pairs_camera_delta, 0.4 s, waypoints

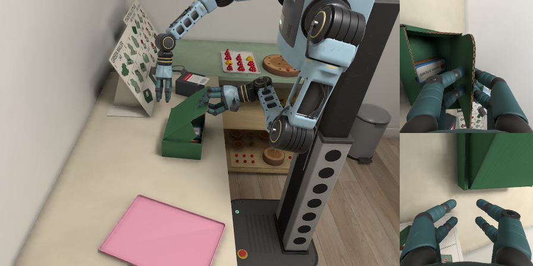R -149 -147 1323, -6 95 31, -3 31 -95, 34, tips 19 -25 131, 19 25 131, -19 25 131, -19 -25 131. L 11 -105 1157, -95 22 22, -30 -77 -56, 0, tips 19 7 130, 19 -6 130, -19 -7 129, -19 7 128. Base. Camera 1558, 5 -80 -60

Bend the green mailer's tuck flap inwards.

R: position x=-21 y=+82 z=-75 rotation rx=+0.2 ry=+0.0 rz=+0.2 grip=-1 thumb thumb_x=+0 thumb_y=+0 thumb_z=+0 index index_x=+0 index_y=-1 index_z=+0 middle middle_x=+0 middle_y=-1 middle_z=+0 ring ring_x=+0 ring_y=+0 ring_z=+0 | L: position x=+0 y=+0 z=+0 rotation rx=+0.1 ry=+0.3 rz=+0.1 thumb thumb_x=+0 thumb_y=-20 thumb_z=-11 index index_x=+0 index_y=+29 index_z=-19 middle middle_x=+0 middle_y=+23 middle_z=-14 ring ring_x=+0 ring_y=-23 ring_z=-14 | base forward=+0 left=+0 turn_left=+0.0
